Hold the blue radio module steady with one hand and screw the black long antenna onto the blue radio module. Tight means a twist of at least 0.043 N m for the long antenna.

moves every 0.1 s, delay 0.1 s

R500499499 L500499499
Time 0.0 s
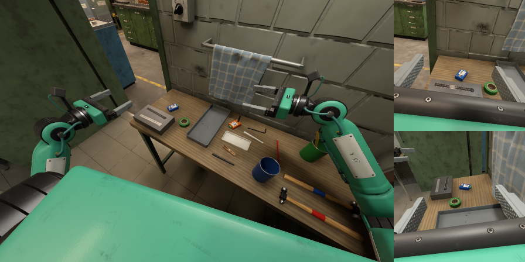C550 R547572353417517553553497585110e636611258 L425579360549512586586506450110e381633246

B499503499
B498511495
B496521489
B494532484
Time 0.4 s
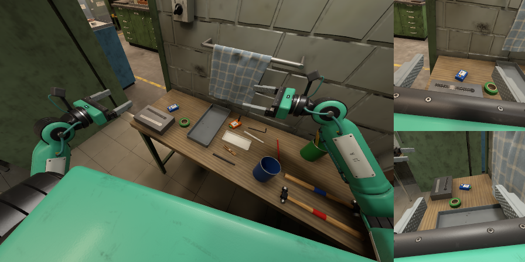C550 R546572353417516553553497585110e635611258 L425578360549512586586506450110e380633246

B492542480
B491550476
B490556472
B489560470
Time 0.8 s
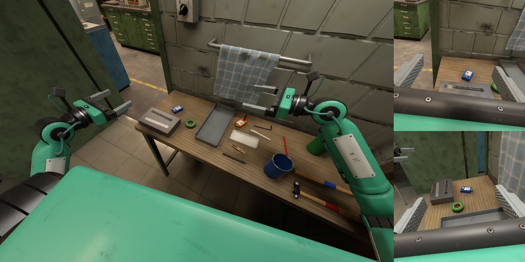C550 R546572353417517553553497585110e636611258 L425579361549512586586506450110e381633246

B488564469
B488565468
B489565468
B489562469
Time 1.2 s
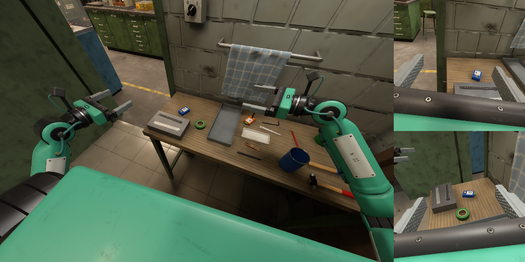C550 R547572354417517553553497585110e636611258 L426579361549512586586506450110e382633246

B490559471
B491553474
B491546478
B493536482
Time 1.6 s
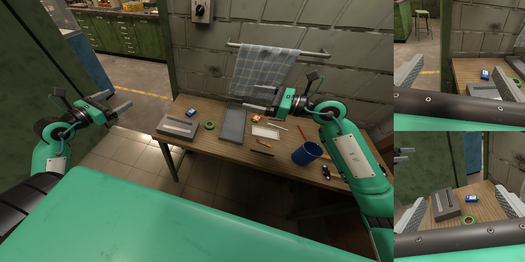C550 R547572353417517553553497585110e637611258 L426579361549512586586505450110e382633246

B495526487
B497515492
hold
hold
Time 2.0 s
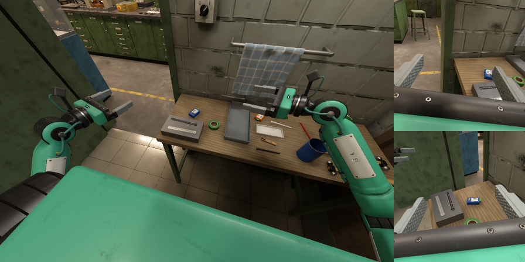C550 R547572353417517553553497585110e637611258 L426579361549512586586506450110e382633246

hold
hold
hold
hold
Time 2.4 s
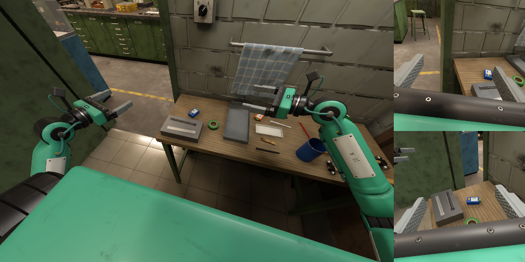C550 R547572353417517553553497585110e636611258 L425579361549512586586506450110e381633246

hold
R510506495493501501460
R520515490485503503460
R529523485474505505460
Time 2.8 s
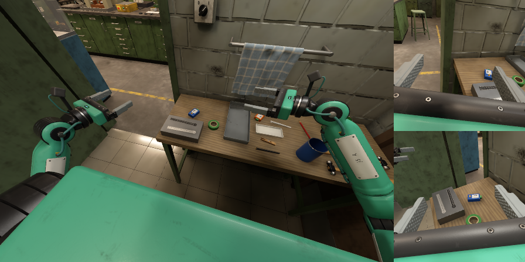C550 R551575352417521552555507583087e639609254 L425579360549512586586506450110e381633246

R533527483465508507460
R532528484460511507464
R529528486458514507500
R526525487458517506500
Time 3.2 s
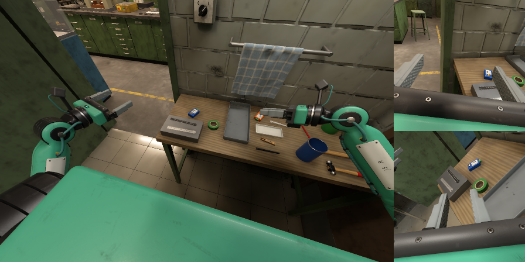C550 R564587345422541547563555555034e647601244 L425579361549512586586506450110e381633246

R523524488459519505500
R522523489459521505500
R520523489460523504500
R518522490462526502500
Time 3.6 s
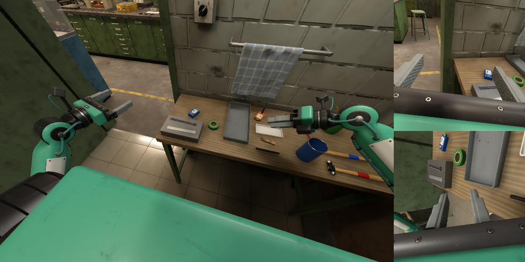C550 R574598341432563538565576492034e652592241 L425579361549512586586506450110e381633246

R517521490463529501500
R516521491464531500500
R516521491465532499500
R514521492468534497500
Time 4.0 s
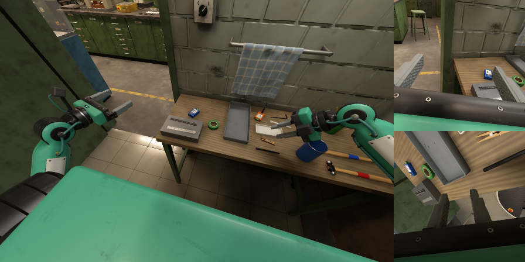C550 R580606337445578528550558436034e653588242 L425579361549512586586506450110e381633246

R513522492470535496500
R512523492472537494500
R512524492474537493500
R509523494479534493500
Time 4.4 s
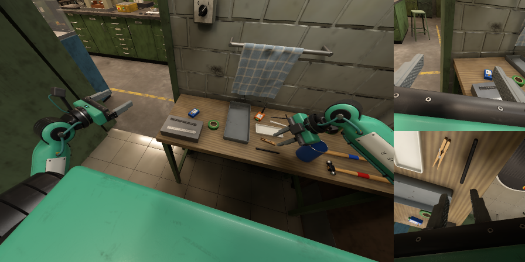C550 R587618334465593513500514401034e653587248 L425579361549512586586506450110e381633246

R506522495484527494500
R503521497491516496500
R500519498
R499511499
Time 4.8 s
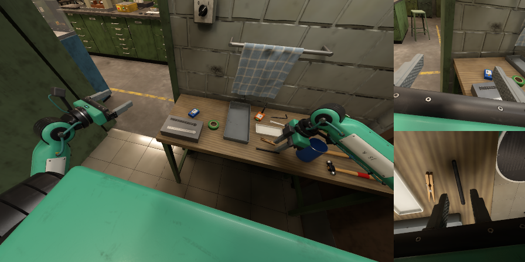C550 R588627333473596507475500403034e651589250 L425579360549512586586506450110e381633246

hold
hold
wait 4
R499498498
hold
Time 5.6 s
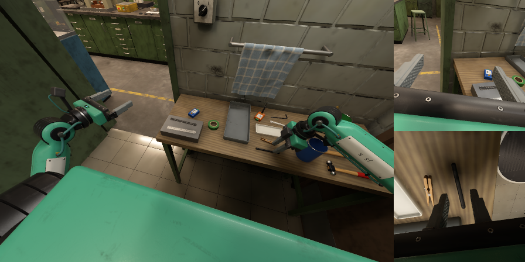C550 R588628333473596507475500403034e651589250 L425579361549512586586506450110e381633246

R500499499
hold
R498501500
R488508503
R478515505
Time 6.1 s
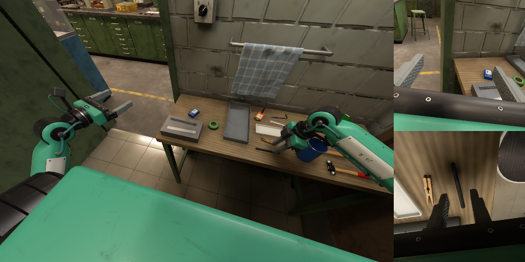C550 R587629333473596507475500403034e650590252 L425579361549512586586506450110e381633246

R481517504500499500500
R489515502
R496509500
hold
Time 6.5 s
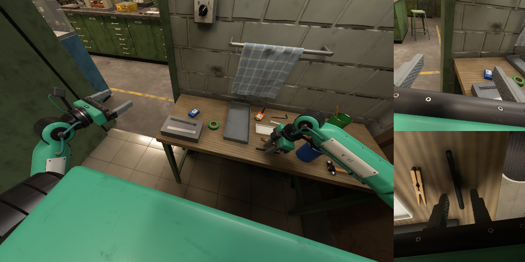C550 R581636335473596507476500403034e647594254 L425579360549512586586506450110e381633246

hold
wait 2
R500501499
R500502499
R500503499
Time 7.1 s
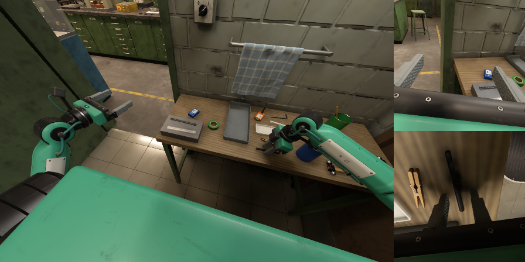C550 R580636335473596507476500403034e647595254 L425579361549512586586506450110e381633246

R500503499
R500503499
R500499499
hold
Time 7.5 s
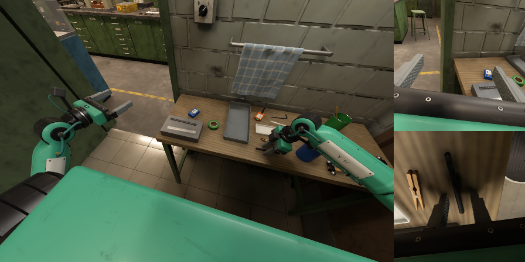C550 R581637335473596507476500403034e647595254 L425579361549512586586506450110e381633246

hold
hold
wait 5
R500499499500500500466
hold
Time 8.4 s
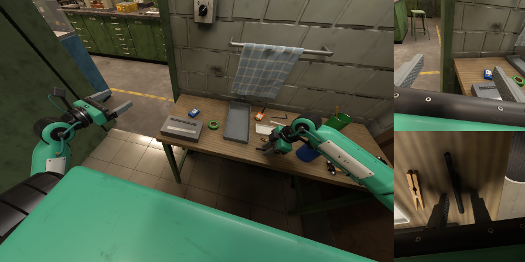C550 R580637335473596507476500403024e647595254 L425579361549512586586506450110e381633246

hold
hold
hold
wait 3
R498486501 L509499502498503497460
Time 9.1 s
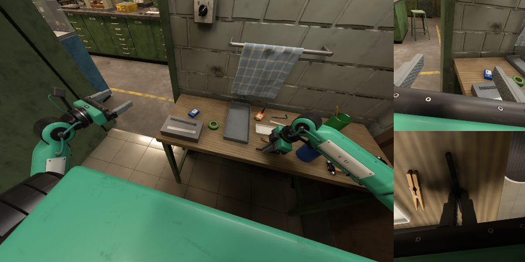C550 R581637335473596507476500403008e647595254 L425579361549512586586506450110e381633246

R494473503501498500500 L521498506496506494460
R485464507505488501500 L533496511493509491460
R475460512510476503500 L541495512491512489460
R469464516515466504500 L545494511490514490467
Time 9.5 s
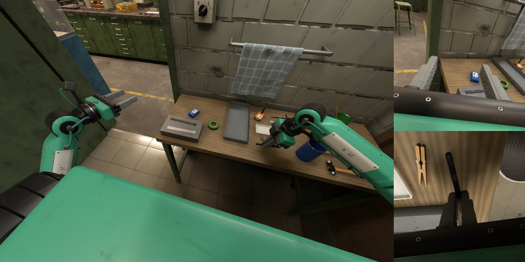C550 R574623338470595509494508400008e646592261 L439578365561513578579490439048e379632259

R467472517518461505500 L547493509490514491500
R466478518521459505500 L548491506489514493500
R467482518523460504500 L547490503489514495500
R466484518525461503500 L547489501488514497500
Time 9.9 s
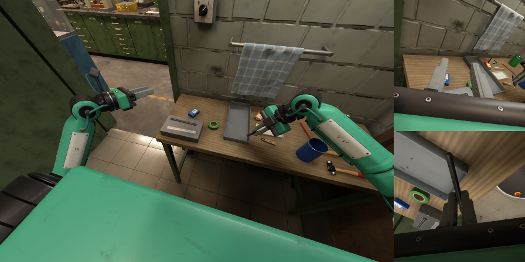C550 R560613346457589514549537421008e641592270 L459575368578516561563471428035e378628279

R466486518527462502500 L547489499488514498500
R465487518528462501500 L546489497487514501500
R465488518529463501500 L546489494486513503500
R466490518531465500500 L544490493486512506500
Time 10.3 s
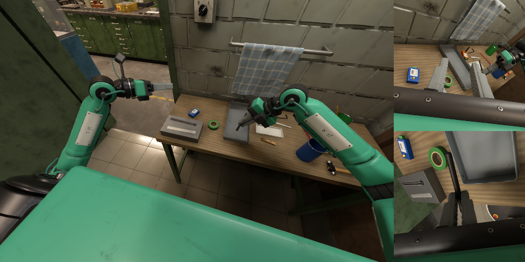C550 R544608354444580521578559479008e634595278 L480571368588527540548456424035e380618302

R465491518532466500500 L543492491485511509500e525474557
R465492518533467499500 L539494490484509513500e529472556
R465493518534468498500 L534496491484506517500e532467554
R465493519535470497500 L526498493484502520500
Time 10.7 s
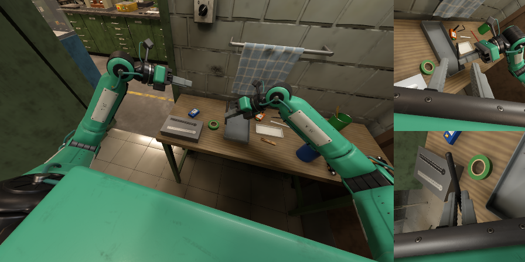C550 R529604362433570526572551547008e626598284 L497569365585550519547447429035e391606325

R464494519537471497500 L518500496485498522500
R463495519537473496500 L507502501488493523500
R464495519537475496500 L498504505490489523500
R467496517534478496500 L491507510491485523500e511463521
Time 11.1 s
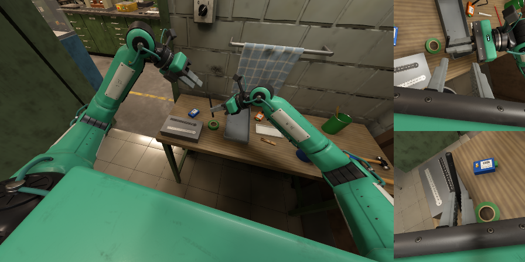C550 R513602371424557532544509590008e616601291 L501571365561578513570455445035e402590341

R473498514528483497500 L488511514492483521500e499457515
R480498510521489497500 L490521517495484517500e495467508
R485498507515492498500 L494531517497486513500e496481503
R492498503 L501534512499492508500e496493500
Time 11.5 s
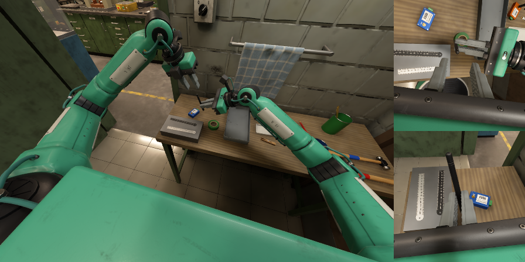C550 R503601377420549534525476594008e609603295 L497580372534592517590472467035e401576345

R498499500502499500500 L506531507500497503500e499502499
L507524503
L506516501
L504508500
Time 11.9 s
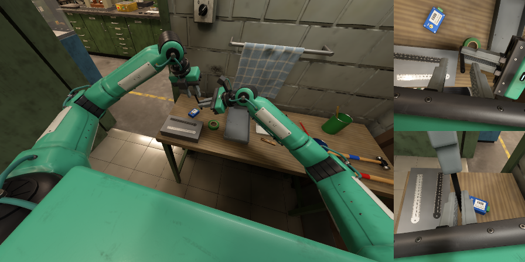C550 R502601377420549534524474594008e609603295 L499591375531593517592475470035e400578344

hold
hold
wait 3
R501499498 L501498497
hold
